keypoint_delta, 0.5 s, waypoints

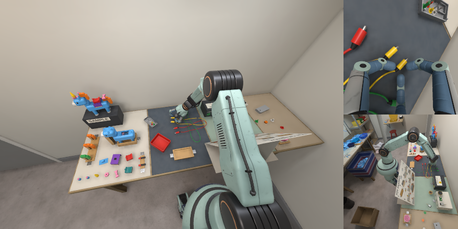R 19 729 554, -51 86 7, -30 -25 92, 25, tips 0 -21 133, 18 10 133, -18 10 133. Base. Camera 748, 0 78 62, 100 0 0

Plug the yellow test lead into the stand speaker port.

R498506496499501510509499522t500499499i500500500m500500500 B500500500
